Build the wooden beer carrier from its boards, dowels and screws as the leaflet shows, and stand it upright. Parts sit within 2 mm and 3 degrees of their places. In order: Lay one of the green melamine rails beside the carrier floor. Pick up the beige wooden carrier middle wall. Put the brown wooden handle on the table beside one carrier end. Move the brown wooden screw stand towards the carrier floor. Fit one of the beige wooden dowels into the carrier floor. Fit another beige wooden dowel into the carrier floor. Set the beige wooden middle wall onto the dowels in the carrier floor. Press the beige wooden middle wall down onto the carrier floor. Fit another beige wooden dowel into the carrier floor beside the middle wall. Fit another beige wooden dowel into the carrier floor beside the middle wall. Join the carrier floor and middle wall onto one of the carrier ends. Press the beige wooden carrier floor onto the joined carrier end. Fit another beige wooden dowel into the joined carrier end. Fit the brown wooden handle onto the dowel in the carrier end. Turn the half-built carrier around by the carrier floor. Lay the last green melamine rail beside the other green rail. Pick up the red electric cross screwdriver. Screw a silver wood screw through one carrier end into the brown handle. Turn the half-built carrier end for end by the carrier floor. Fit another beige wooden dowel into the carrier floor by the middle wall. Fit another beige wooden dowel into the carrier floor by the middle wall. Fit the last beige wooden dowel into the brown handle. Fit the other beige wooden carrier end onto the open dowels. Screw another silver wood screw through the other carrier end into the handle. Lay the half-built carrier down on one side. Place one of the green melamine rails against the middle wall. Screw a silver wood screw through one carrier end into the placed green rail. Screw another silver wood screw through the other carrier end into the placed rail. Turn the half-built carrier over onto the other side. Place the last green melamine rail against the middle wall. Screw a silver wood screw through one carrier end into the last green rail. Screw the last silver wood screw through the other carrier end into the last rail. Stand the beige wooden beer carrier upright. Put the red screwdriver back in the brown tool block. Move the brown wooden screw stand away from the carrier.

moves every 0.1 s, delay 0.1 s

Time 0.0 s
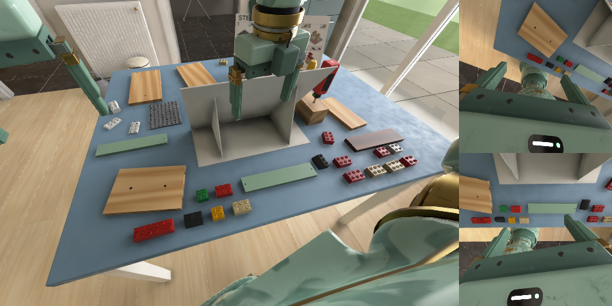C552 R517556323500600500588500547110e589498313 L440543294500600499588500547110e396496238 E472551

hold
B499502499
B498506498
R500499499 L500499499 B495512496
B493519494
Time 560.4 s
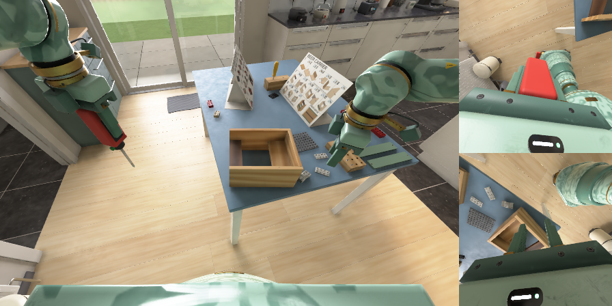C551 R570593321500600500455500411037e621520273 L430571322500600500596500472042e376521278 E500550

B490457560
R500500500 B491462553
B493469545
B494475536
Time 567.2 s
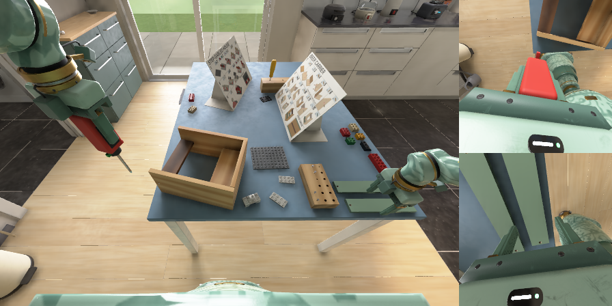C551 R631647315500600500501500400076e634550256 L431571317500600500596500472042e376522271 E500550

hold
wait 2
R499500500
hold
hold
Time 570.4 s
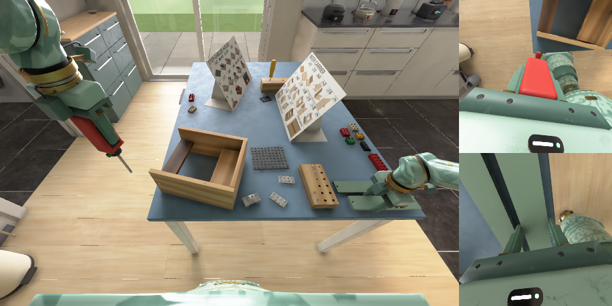C551 R628647316500600501502501400049e633549257 L431571317500600500596500472042e376523271 E500550

R479448502500495500500
R476449502499495500500
R475449502499494500500
R474449503499493500500
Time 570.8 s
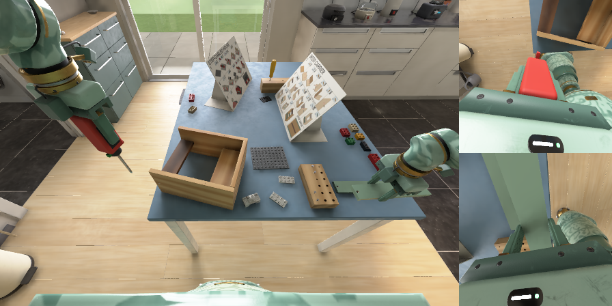C551 R620628316501600501508501400049e636544252 L431571317500600500596500472042e376523271 E500550

R470452503499493500500
R464456504499491500500
R456465505500489500500
R450476505500487500500e492489524
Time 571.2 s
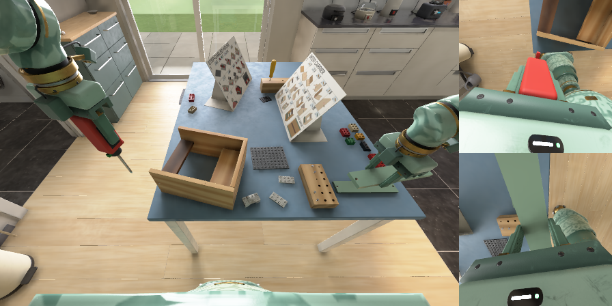C551 R604608318501600501522501402049e635539254 L431571317500600500596500472042e376523271 E500550

R446488505499486501500
R444495506499486501500
R442499506500485500500
R443499506500485500500
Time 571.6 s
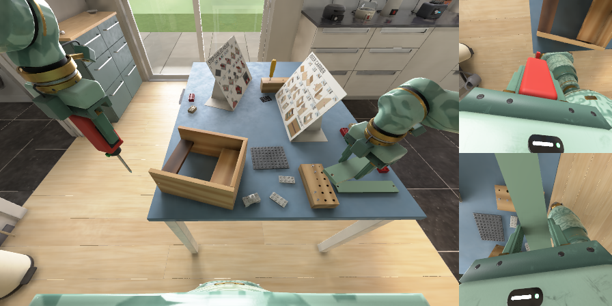C551 R584604320501600500539500408049e631536264 L431571317500600500596500472042e376522270 E500550

R443499506500485501500
R443500507500485501500
R443500507500485501500
R443499507500485501500
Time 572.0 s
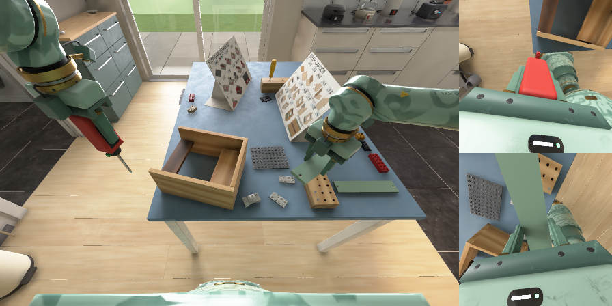C551 R557604323501600500561499420049e616535285 L431571317500600500596500472042e376522271 E500550

R443499507501485501500
R443500508501485500500
R443500508500485500500
R443499508500485501500
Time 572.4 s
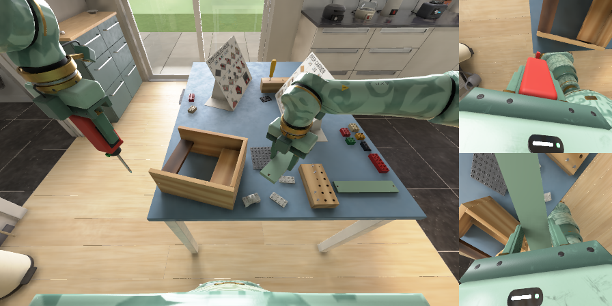C551 R536604326501600500575499434049e603535295 L431571317500600500596500472042e376522271 E500550

R444499509501485501500
R444499509501485501500
R444499509500485500500
R444499510500484500500
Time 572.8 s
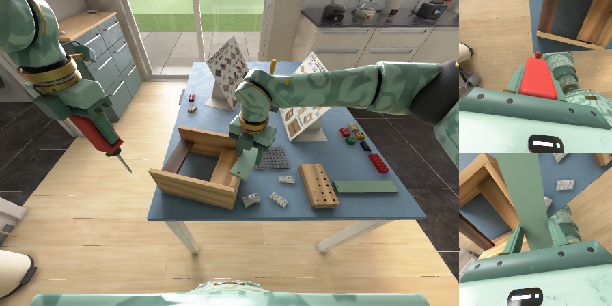C551 R509604330501600499589499454049e575535306 L431571317500600500596500472042e376522271 E500550

R444499510501484501500
R446502510501486501500
R461515507501490501500
R477528504501494501500
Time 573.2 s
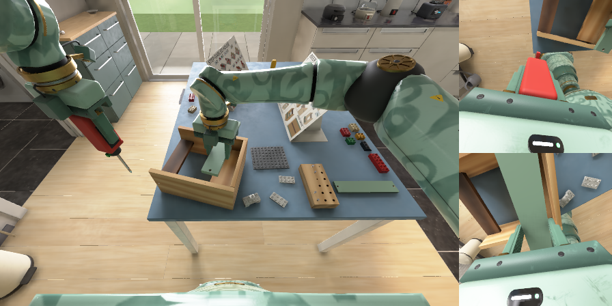C551 R488607334501600499596499473049e554537307 L431571317500600500596500472042e376522271 E500550

R491532503501497501500
R499528502
R502517501
hold
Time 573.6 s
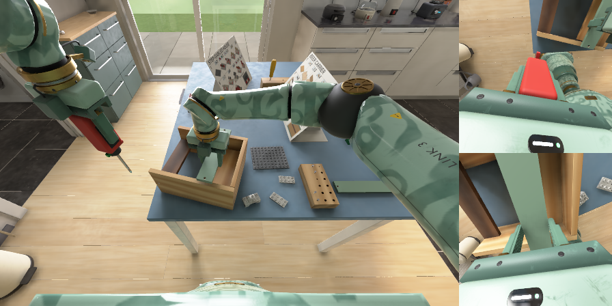C551 R485618334500600499597500475049e550544306 L431571317500600500596500472042e376522270 E500550

hold
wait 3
R501499499
hold
hold
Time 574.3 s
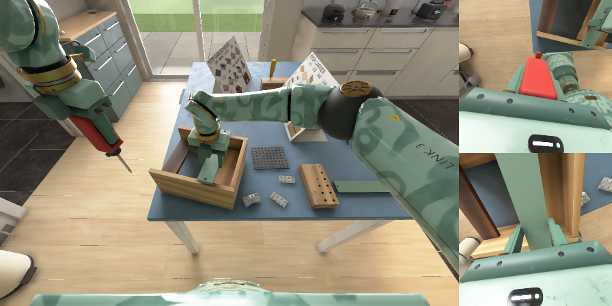C551 R486618334500600500597500475049e550544307 L431571317500600500596500472042e376522270 E500550

hold
R499503500
R498506500501500499500
R498506500
R499504499
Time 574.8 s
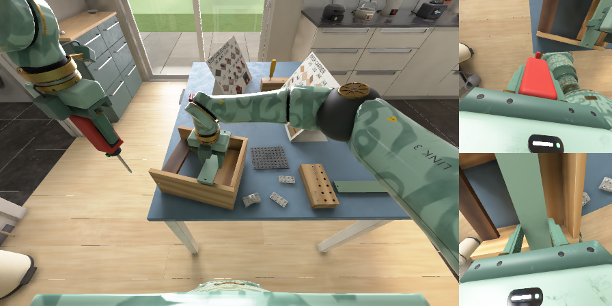C551 R485620335501600500597499475049e549546306 L431571317500600500596500472042e376522270 E500550

R500503499
hold
hold
hold
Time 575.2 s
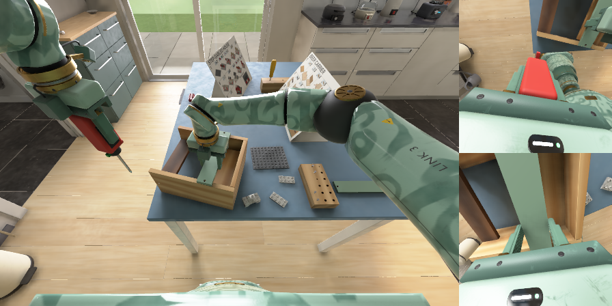C551 R485621335500600500597500475049e548546306 L431571317500600500596500472042e376522271 E500550

R501502500500500500521
hold
hold
hold
R500499499 L500498499
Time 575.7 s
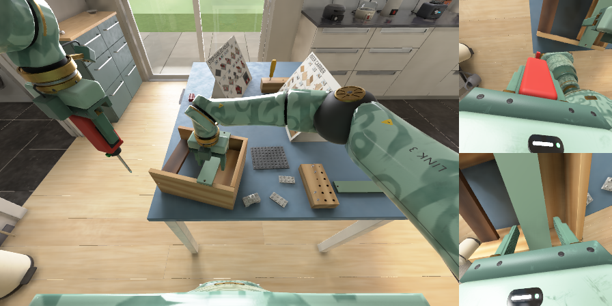C551 R485621335500600500597500475070e549546306 L431571317500600500596500472042e376522270 E500550

hold
hold
R501487499
R503475500
R517475502500504500500
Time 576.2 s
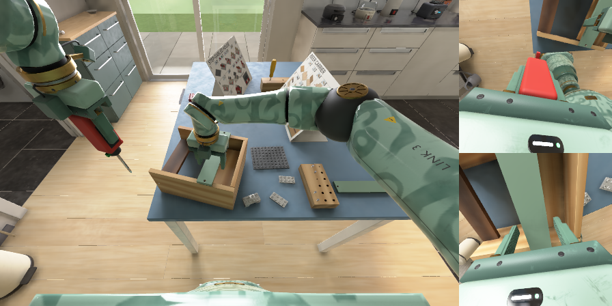C551 R485618335500600500597500475070e549545306 L431571317500600500596500472042e376522270 E500550

R534483503500509500500e535490503
R547495505500512500500e544498502
R554506506500514500500e547503499
R555511506500514500500e547505496
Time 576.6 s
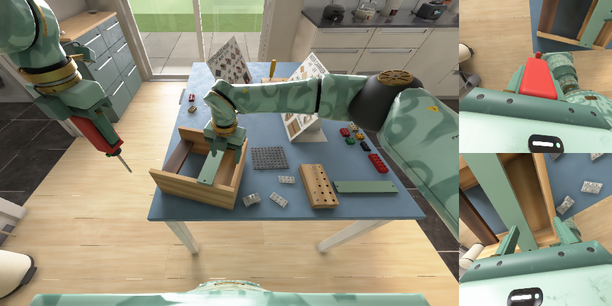C551 R500613337500600501593500462070e562541308 L431571317500600500596500472042e376522271 E500550

R555511507500514500500e546505493
R556511506500515500500
R556511506500515500500
R556511506500514500500
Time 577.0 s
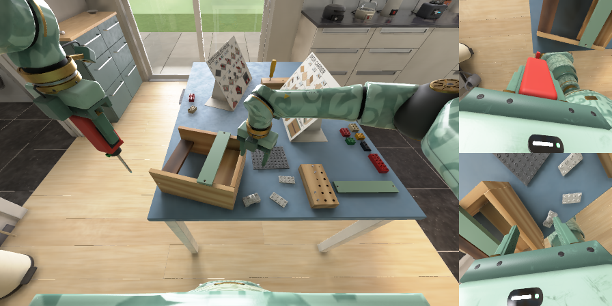C551 R526619340500600501581501441070e586543303 L431571317500600500596500472042e376522270 E500550

R555510506500514499500
R555510506500514499500
R555511506500514500500
R556511506500514500500
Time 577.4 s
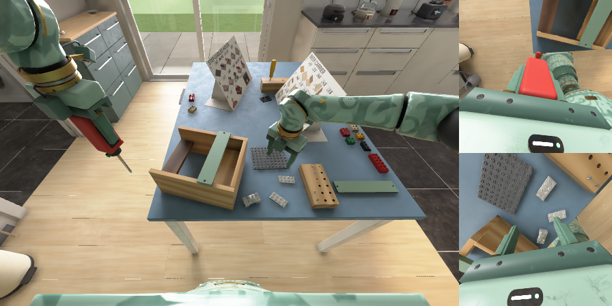C551 R547623343500600501569500428070e598545298 L431571317500600500596500472042e376522271 E500550

R556510507500514500500
R555510507500514500500
R554512506500514500500
R551516505500514500500
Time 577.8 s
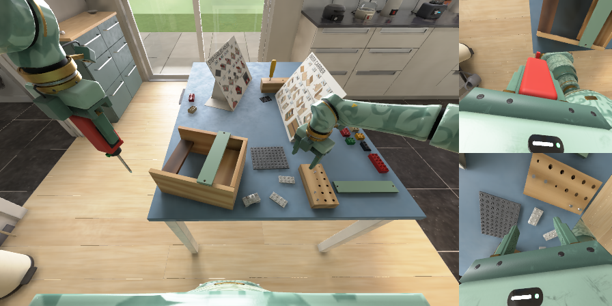C551 R573628346500600501550501414070e611547289 L431571317500600500596500472042e376522271 E500550

R545520506500512500500
R527525503500507500500
R511525501
R501516500501500499500
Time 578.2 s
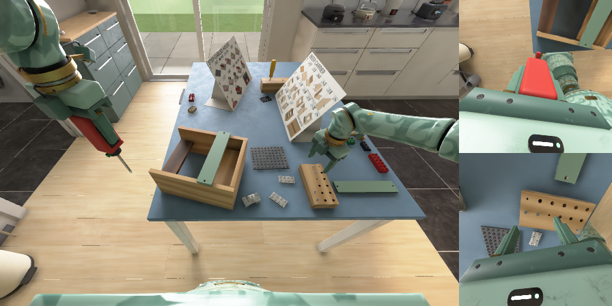C551 R586638348499600500540500408070e612553287 L431571317500600500596500472042e375522270 E500550

R500505500
hold
hold
R500500500500500500460
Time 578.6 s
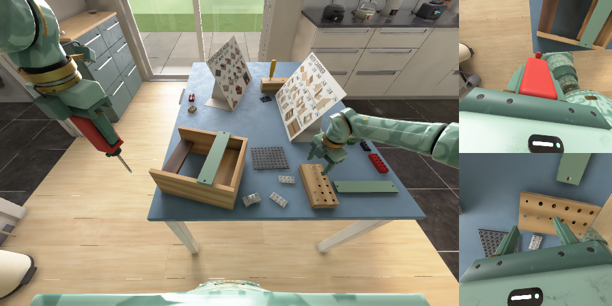C551 R586640348500600501540501408070e612554287 L431571317500600500596500472042e376522271 E500550

R500499500500500500460
R499499499500500500460
R500499499500500500485
hold
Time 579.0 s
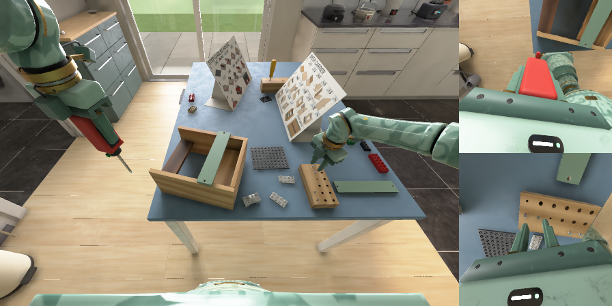C551 R585640348500600501540501408022e612554287 L431571317500600500596500472042e376522271 E500550

hold
R501505499
R504514497
R505520496500500501500
